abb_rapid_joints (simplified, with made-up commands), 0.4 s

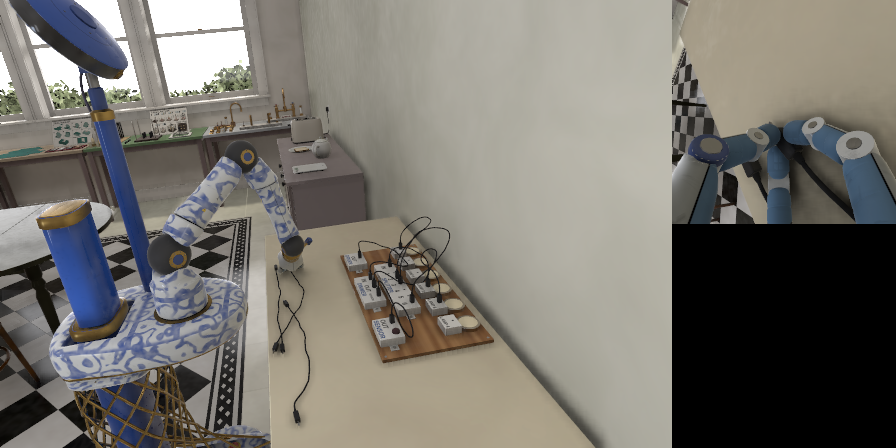R joints -36 46 -11 123 100 53 17, 368 344 12, -9 74 -67, 10 -66 -75, 9, tips 0 -12 147, 12 1 145, -12 1 144. Torso joints 567. Base. Camera 387 -1110 750, 11 92 -38, 98 -15 -9
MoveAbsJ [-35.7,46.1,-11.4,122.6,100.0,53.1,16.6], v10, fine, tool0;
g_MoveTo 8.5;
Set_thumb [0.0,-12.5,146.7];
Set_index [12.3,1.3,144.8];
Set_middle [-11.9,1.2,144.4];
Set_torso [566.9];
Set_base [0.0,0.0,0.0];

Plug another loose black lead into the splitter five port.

MoveAbsJ [-36.3,41.8,-11.8,123.7,97.0,51.9,20.6], v60, fine, tool0;
g_MoveTo 0.0;
Set_thumb [0.0,-2.5,142.7];
Set_index [-0.1,-2.3,138.4];
Set_middle [0.2,-1.5,138.1];
Set_base [0.1,0.0,0.0];
